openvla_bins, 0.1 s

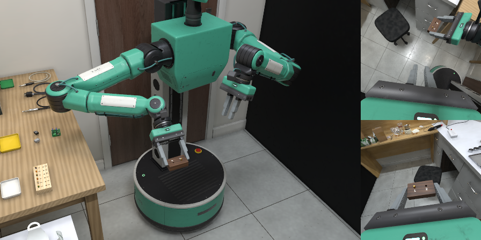R -15 138 1202, 34 88 -32, -90 22 -37, 70. L 166 -21 1214, -30 90 32, -68 -43 59, 18. Camera 906, 3 -82 -57

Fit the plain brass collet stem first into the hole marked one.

115 131 125 128 142 137 138 128 128 128 128 128 128 43
